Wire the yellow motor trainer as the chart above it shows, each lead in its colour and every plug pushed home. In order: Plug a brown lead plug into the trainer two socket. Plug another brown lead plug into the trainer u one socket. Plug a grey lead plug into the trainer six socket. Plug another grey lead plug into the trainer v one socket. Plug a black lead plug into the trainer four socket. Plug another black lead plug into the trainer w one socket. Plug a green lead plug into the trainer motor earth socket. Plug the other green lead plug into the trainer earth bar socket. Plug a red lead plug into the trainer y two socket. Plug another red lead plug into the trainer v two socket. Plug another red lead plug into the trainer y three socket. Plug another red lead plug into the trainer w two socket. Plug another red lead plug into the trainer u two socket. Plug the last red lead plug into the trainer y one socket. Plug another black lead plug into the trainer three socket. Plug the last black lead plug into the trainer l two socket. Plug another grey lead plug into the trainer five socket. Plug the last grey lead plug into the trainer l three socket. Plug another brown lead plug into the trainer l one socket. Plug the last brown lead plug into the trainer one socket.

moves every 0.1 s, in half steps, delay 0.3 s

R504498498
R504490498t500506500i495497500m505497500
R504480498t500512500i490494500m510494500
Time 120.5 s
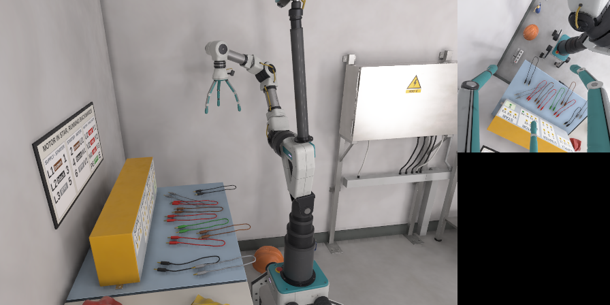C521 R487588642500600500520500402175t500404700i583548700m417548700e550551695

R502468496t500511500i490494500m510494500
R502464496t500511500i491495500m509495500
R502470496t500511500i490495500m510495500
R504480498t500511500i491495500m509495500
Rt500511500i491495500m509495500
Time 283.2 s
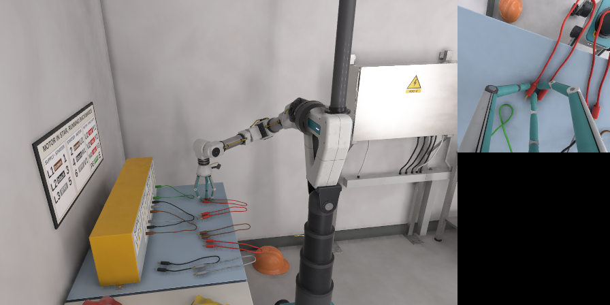C521 R463701609500600500492500400015t500485699i512508699m489507699e545620651

R504502498500500510500i494495498m506494498
R508502498501500524500
R512504498503502540500
R516504496503500548500
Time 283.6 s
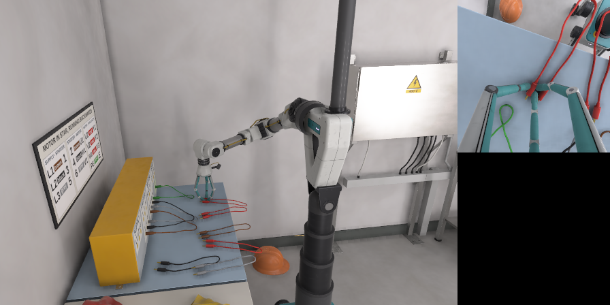C521 R463701609500600500492500400011t500486699i509507698m492507698e545620651

R516504496503500550500
R516506496503498550500i497493498m506493496
R514506494503498552500e563458528
R516506494503498552500e563470522
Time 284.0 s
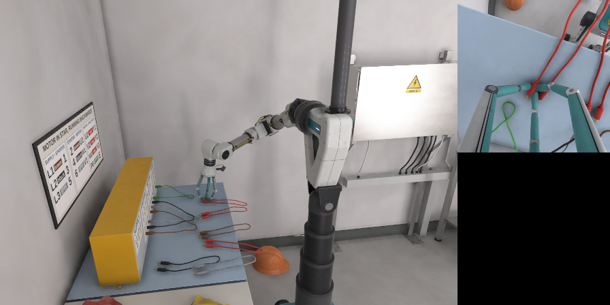C521 R463701610482598503491501400010t500486698i507508697m492507699e553615656

R514506492501498542500
R512504492499498526500i499493499m504494498
hold
R504502494i500493500
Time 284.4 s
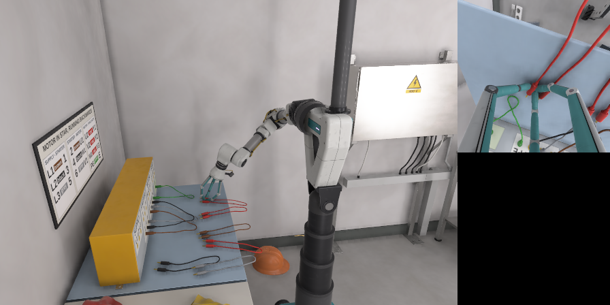C521 R463701610455589505491501400009t500486699i506507697m493507697e563608661

hold
hold
R500488496t500512497i499493499m504493498
R496472498t500515495i495490497m508491496
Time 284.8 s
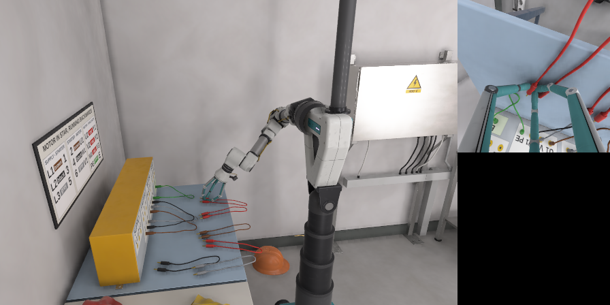C521 R464701610445583505492500400008t500485699i505506697m494506697e567607662

R490448500500498500500t500516495i494489496m509490496
R482424502500496500500m508490496
R476398503500494498500t500515495m507490496
R468380507500490496500i493489496m506490496
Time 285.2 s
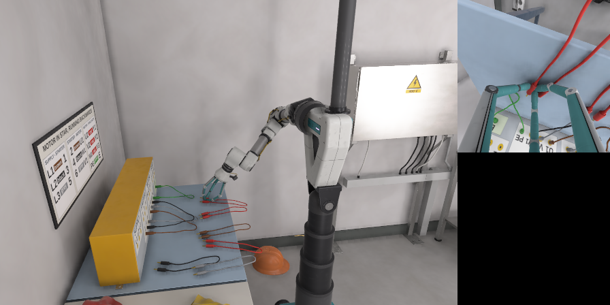C521 R464700609445584504492500400008t500486699i506506697m494506697e567606662

R452374509500488494500
R436380512500488494500
R428408514500490496500
R430438516500492496500e510610492
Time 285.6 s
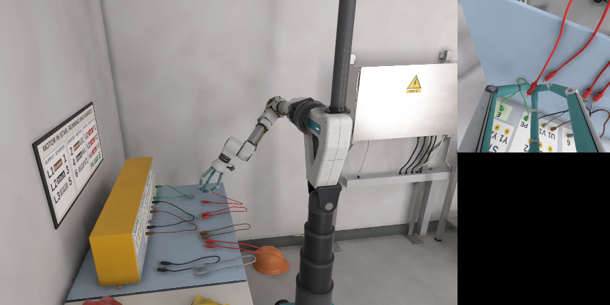C521 R460685611446584503495500400007t500485699i506506697m495505697e561589665

R434462514500492496500e506650484
R430472512500492496500i494488496m505490497e485646472
R410482516500490496500e455634457
R387490519500490496500e425616444
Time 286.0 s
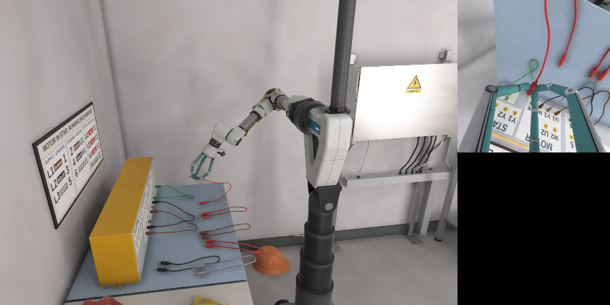C521 R449669613448585500501500400007t500485699i506506697m495505697e559585665

R369496525502488496500e404596434
R365500523502488496500
R379506519502490496500t500516494i495489496m504489497
R400512513502492498500
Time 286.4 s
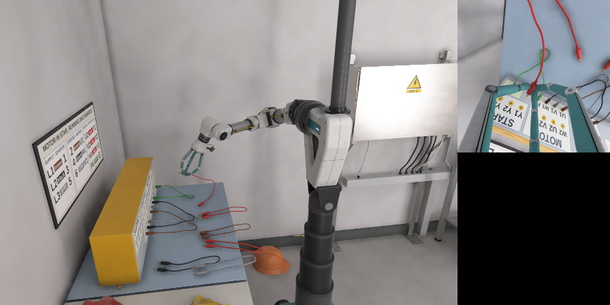C521 R435666617450587496506499400007t500485699i506505697m495505697e553609659

R430520508
R456522503
R478518499
Ri495488496m503489497
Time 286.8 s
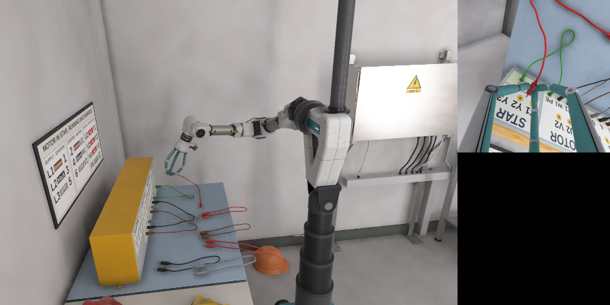C521 R415668621454588494512499401007t500485699i506505697m495505697e537619647

hold
hold
hold
hold
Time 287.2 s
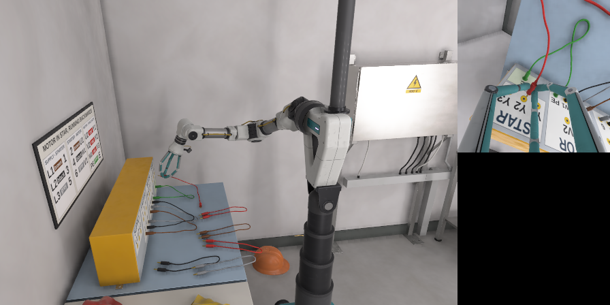C521 R408671621453588494513500401007t500485699i506505697m495505697e532621643

Ri496488497m502490498
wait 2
R494496498500502496500
R484496494500506494500
R478496491500508492500
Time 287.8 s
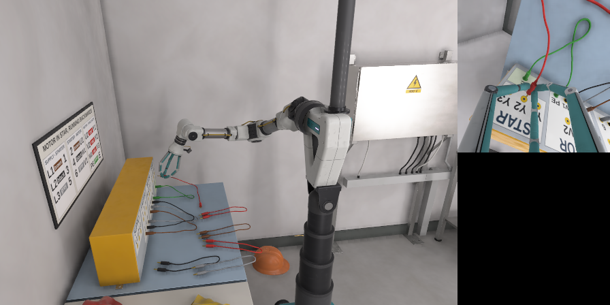C521 R408672621453588494513500401007t500485699i506505698m495505697e532621643

R478496491502508494500
R484496494
R490500494
R494502494
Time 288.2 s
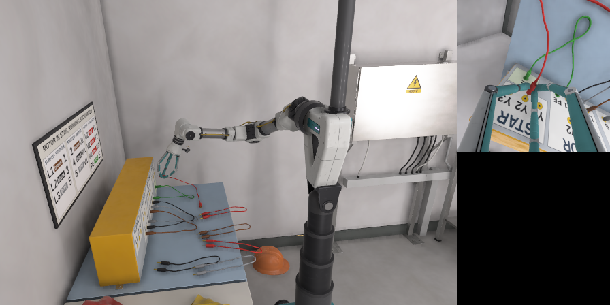C521 R406672621456589495511500401007t500485699i506505698m495505697e528621641

R494502496
R496498496498500510500
R498496498497500520500
R504496498497500532500
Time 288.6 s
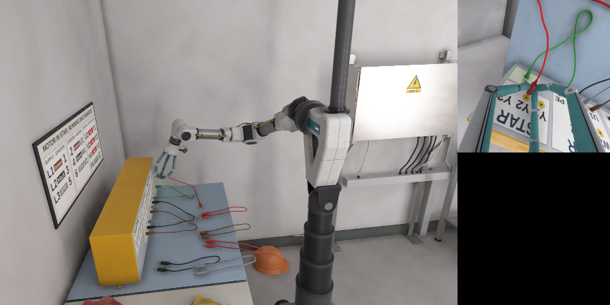C521 R404672620457590497509500400007t500485699i506505698m495505697e525622638

R506492498497500538500
R502490498497500526500
R498488498500500508500t500517494m500489498
R496490496500500498500
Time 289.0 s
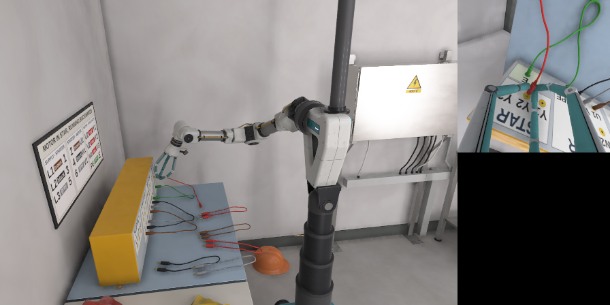C521 R403672620449586496508500400007t500485699i507505698m495505698e529623640

hold
Ri493489495
hold
hold
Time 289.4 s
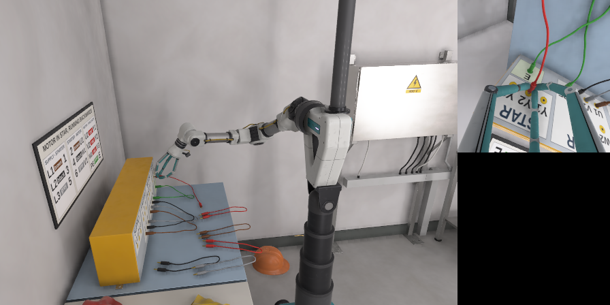C521 R402671620442581495508500400008t500485699i508504698m496505698e534624642

R498496496t500527489i484483490m509483493
R498496494t500533485i476479485m517478488
R492496494t500534485i475479485m518478488
R488496494t500531487i476478485m517477488
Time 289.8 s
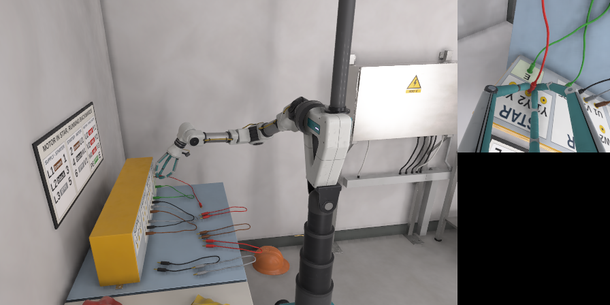C521 R402671620442581495508500400008t500485699i508504698m495505698e533624642

R482496494500502500500
R482498494
R482496494500504500500m513477489
R480496491
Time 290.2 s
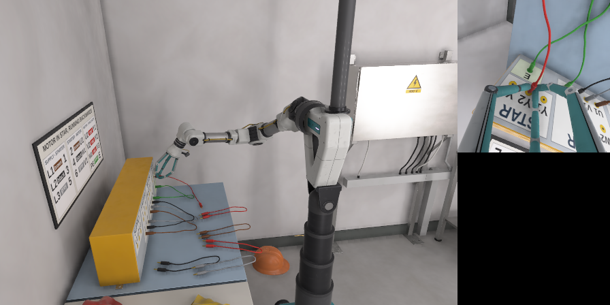C521 R401671620442581495508500400006t500487698i507505698m498506697e532624642

R480496491t501530487i475478484m510476490
R480496492
hold
R486496496500500502500t500528489i470483484m522482486
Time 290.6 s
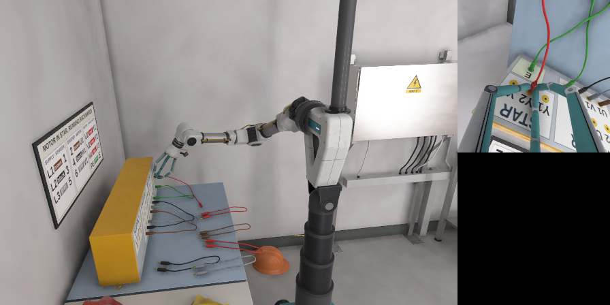C521 R400671620443582497506500400006t500486698i508504698m500505696e530625640

hold
R488498494
hold
hold
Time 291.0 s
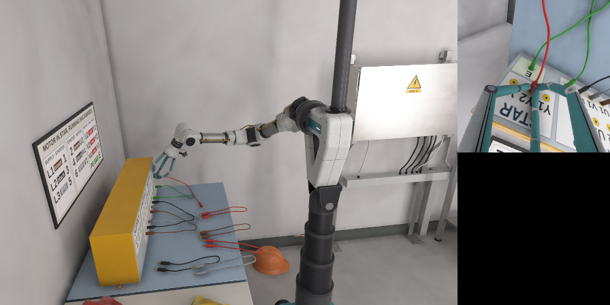C521 R399671620443582497506500400006t500487698i508505698m500506696e529625639

R494498494
R500498494t500521492i477486488m516486490
R502498496t500507498i492495497m506495497
R504498496t500499500i501500500m500501500
Rt500499500i501500500m499501500
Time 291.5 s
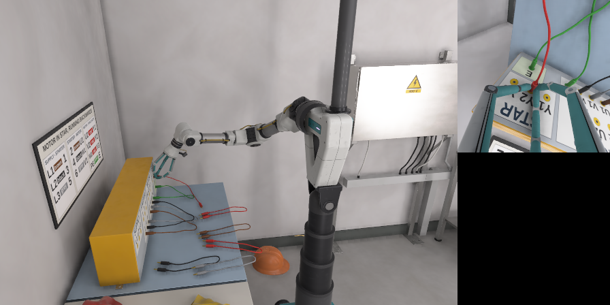C521 R398671620442582497505500400006t500487697i508505698m501506696e529625639

R504496496t500499500i501500500m498501500
R510490496t500499500i501501500m498501500
R516482496t500498500i501501500m497502500
R530468497500496498500
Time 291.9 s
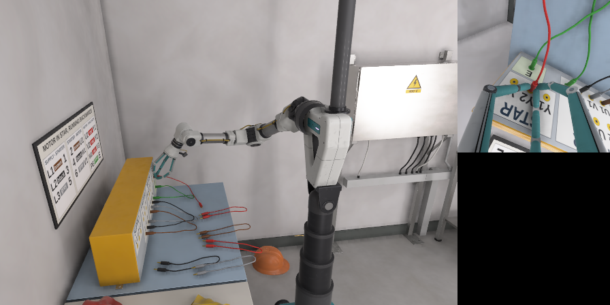C521 R398671620442581497506500400010t500485698i511507698m500507696e530625639

R546460495500490496500t500498500i503501500m493502501
R562462492502470490500t500499501i504502501m490502503
R574474486504448482500m490501503
R581494480507430476500t500499501i502501501m493500502
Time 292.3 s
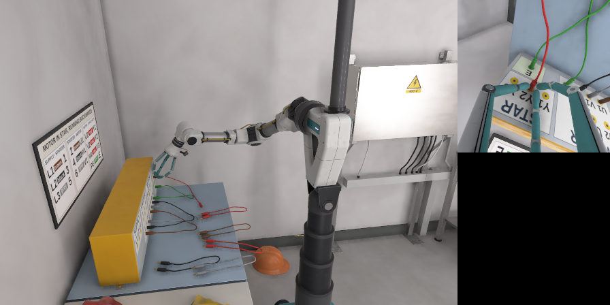C521 R400669619442581497506500400013t500483698i512508698m497508696e531624641

R583512474509422474500m496500501
R581524470511418476500i501500500
R577530468513418476500m498500500
R575536466517418478500
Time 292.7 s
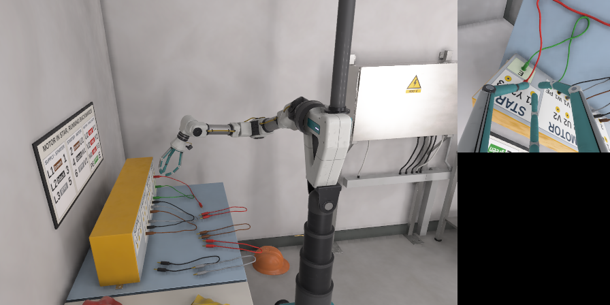C521 R412665617451586486529501404023t500482699i515509699m486510699e536616648

R575538464519420480500m499500500
R575540462520420483500
R577540460522420487500
R577540460524418489500
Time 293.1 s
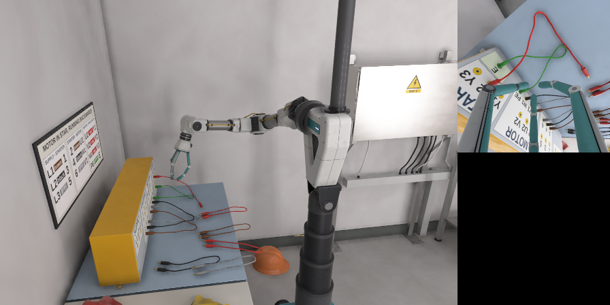C521 R426670611472593475569501427025t500481699i516509699m483509699e535612650

R577542460526418493500
R577542458526420495500
R577542460528420497500
R575544462526424501500
